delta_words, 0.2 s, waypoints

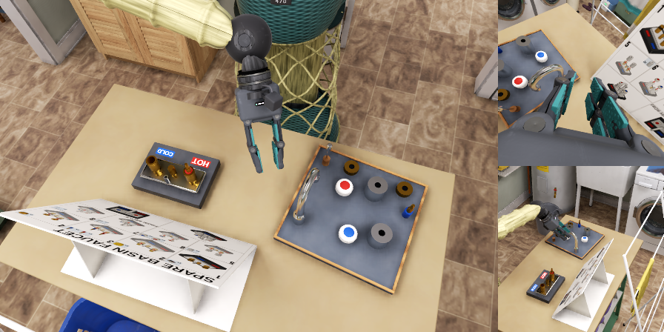R -6 638 373, 12 75 -65, -98 0 -18, 29. Camera 834, -6 87 49, 100 7 0

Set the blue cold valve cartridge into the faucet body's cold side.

R right 54 near 10 cw 2 close 1
